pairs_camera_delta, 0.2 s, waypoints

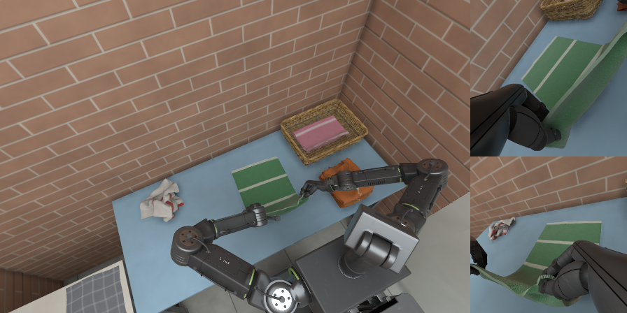R 301 181 1208, -62 77 16, -45 -52 72, 0, tips 11 35 105, 18 42 105, 4 44 107, -11 39 103, -23 40 92. L 103 273 1199, 10 68 72, 10 72 -69, 0, tips 12 -29 105, 18 -39 105, 6 -42 107, -10 -38 102, -24 -40 92. Base. Camera 1328, -7 -52 -85

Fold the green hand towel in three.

R: position x=+0 y=+0 z=+1 rotation rx=-0.1 ry=+0.1 rz=-0.1 thumb thumb_x=+5 thumb_y=+29 thumb_z=-15 index index_x=-3 index_y=-17 index_z=-9 middle middle_x=+0 middle_y=-10 middle_z=-5 ring ring_x=+0 ring_y=+0 ring_z=+0 little little_x=-1 little_y=+1 little_z=+0 | L: position x=+0 y=+0 z=+0 thumb thumb_x=+4 thumb_y=-28 thumb_z=-13 index index_x=-2 index_y=+13 index_z=-7 middle middle_x=-2 middle_y=+11 middle_z=-6 ring ring_x=+0 ring_y=+0 ring_z=+0 little little_x=+0 little_y=-1 little_z=+0 | base forward=+0 left=+0 turn_left=+0.0
